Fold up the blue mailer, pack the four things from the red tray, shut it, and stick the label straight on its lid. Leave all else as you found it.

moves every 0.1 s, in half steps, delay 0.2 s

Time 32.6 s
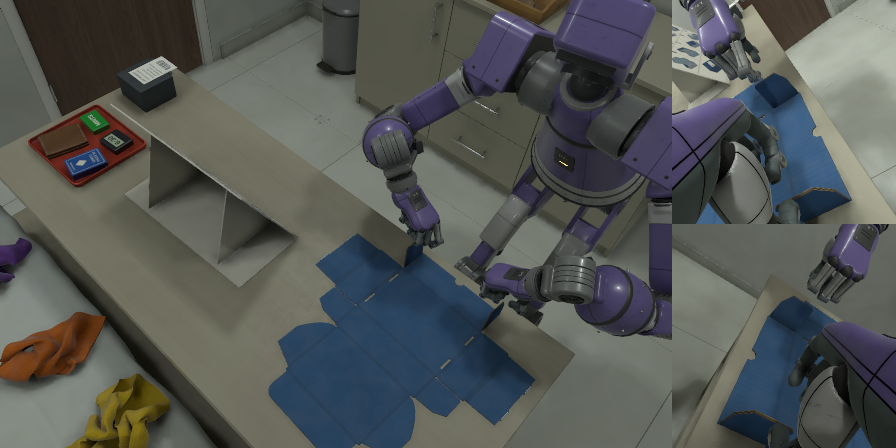C551 R552759454500600500562500422025t516519606i516575608m506544575r490540566e542748533 L590759413500600500575500434007t517481606i520460583m506457575r490460566e670747398

Li500504491
Ri504488495
Ri503488495
Ri502488494
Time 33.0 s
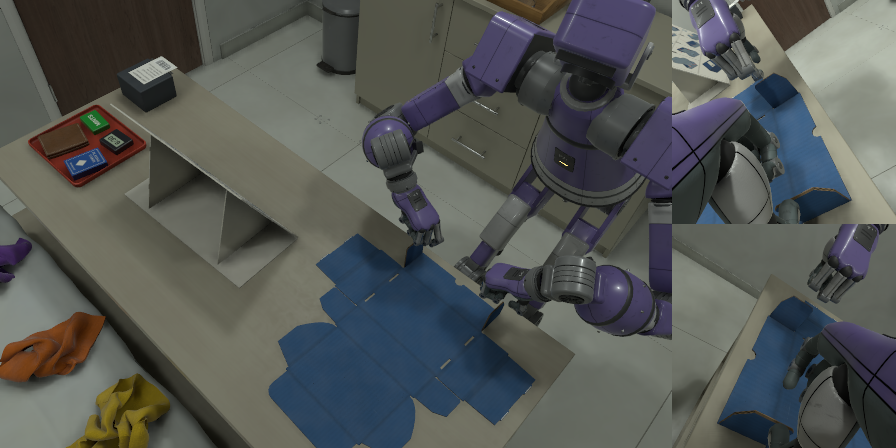C551 R552759454500600500562500422021t516519606i520567609m506544575r490540566e542748533 L590759413500600500575500434005t517481606i520465573m506457575r490460566e670747398

Ri500490493
Ri499490492
Ri499491492
Ri499492491
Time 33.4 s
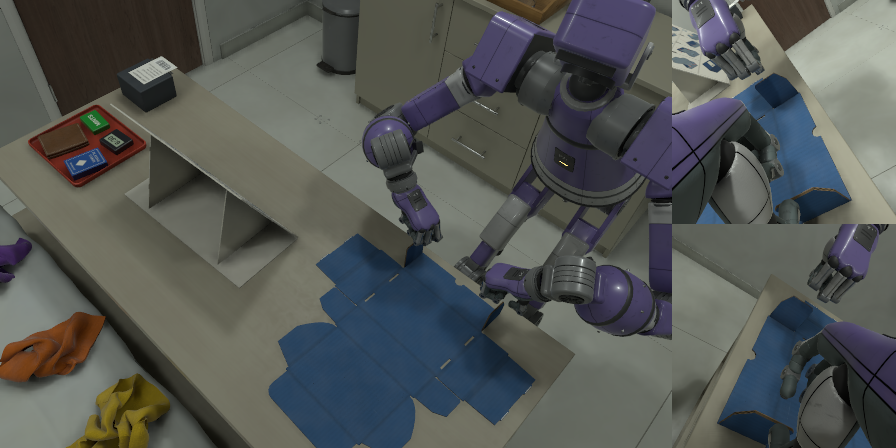C551 R552759454500600500562500422014t516519606i522552599m506544575r490540566e542748533 L590759413500600500575500434005t517481606i520465572m506457575r490460566e670747398

Ri499493491
Ri499494491
Ri499494491
Ri500495490
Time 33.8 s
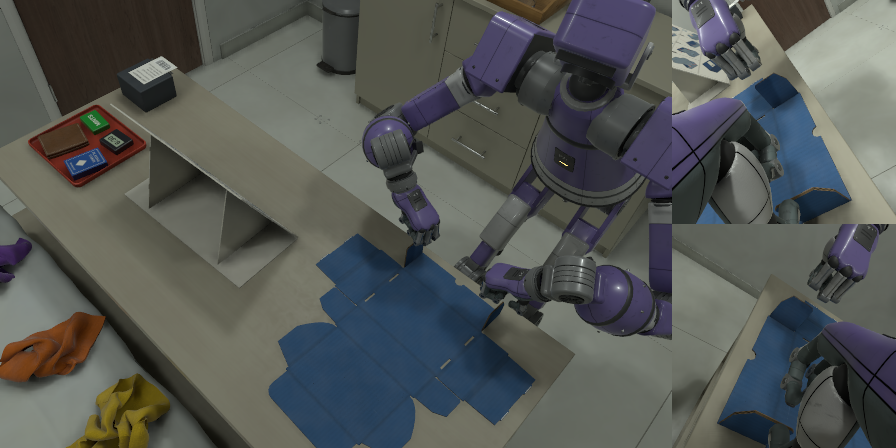C551 R552759454500600500562500422009t516519606i520541586m506544575r490540566e542748533 L590759413500600500575500434005t517481606i520465572m506457575r490460566e670747398

R494500495i500496490 L497500494
R462500478500504500500i500497491 L476498463500496500500
R426498458500508500500 L456498429500492500500
R405498447500510500500 L444500409500490500500
